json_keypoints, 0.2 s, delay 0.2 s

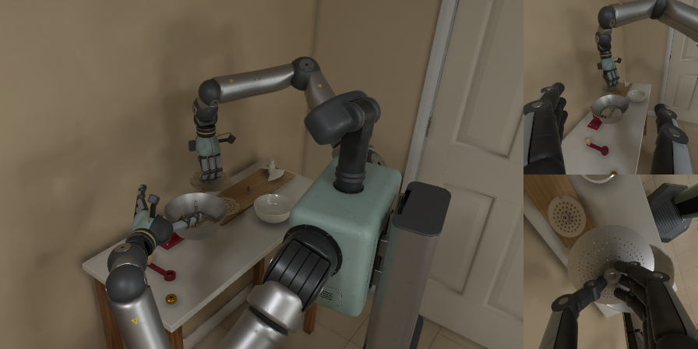R 569 -212 260, 0 -1 -100, -82 57 0, 13, tips 0 -14 144, 23 13 146, 0 17 147, -23 11 145. L 450 140 378, 28 -96 -7, -94 -26 -21, 126, tips 0 76 145, 23 -74 147, 0 -74 147, -23 -74 147. Base. Camera -158 891 1010, 38 -78 -49, -89 -45 4
{"right": {"points": [568.9, -210.5, 380.3, 582.3, -220.9, 260.4, 555.3, -202.2, 260.2], "thumb": [0.0, -13.5, 144.1], "index": [23.0, 13.3, 146.0], "middle": [0.0, 17.1, 146.7], "ring": [-23.0, 10.5, 144.8]}, "left": {"points": [415.8, 254.9, 386.6, 380.9, 121.0, 362.6, 518.4, 159.2, 393.8], "thumb": [0.0, 75.8, 144.9], "index": [23.0, -74.1, 146.5], "middle": [0.0, -74.1, 146.5], "ring": [-23.0, -74.1, 146.5]}, "base": [0.0, 0.0, 0.000]}

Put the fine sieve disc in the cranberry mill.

{"right": {"points": [565.6, -128.6, 375.7, 570.5, -137.8, 255.8, 559.2, -121.3, 255.7], "thumb": [0.0, -6.5, 141.3], "index": [23.0, 8.5, 144.5], "middle": [0.0, 7.4, 143.7], "ring": [-23.0, 10.0, 144.9]}, "left": {"points": [416.0, 256.0, 386.4, 381.0, 122.1, 362.4, 518.5, 160.2, 393.7]}}
